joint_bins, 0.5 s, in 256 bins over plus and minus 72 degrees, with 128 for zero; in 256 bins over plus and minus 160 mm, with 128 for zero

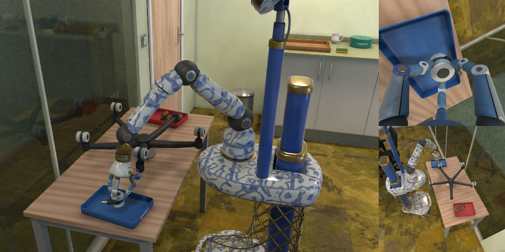R joints -35 41 4 95 8 31 -5, 476 365 96, 10 23 -97, 79 58 22, 42, tips 0 -28 146, 24 15 146, -27 15 146. Torso joints 520. Base. Camera -90 1414 967, 23 -87 -44, -97 -26 1

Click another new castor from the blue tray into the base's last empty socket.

130 124 129 131 128 130 127 48 128 128 128 128 128 128 128 128 128 128 128 128 128
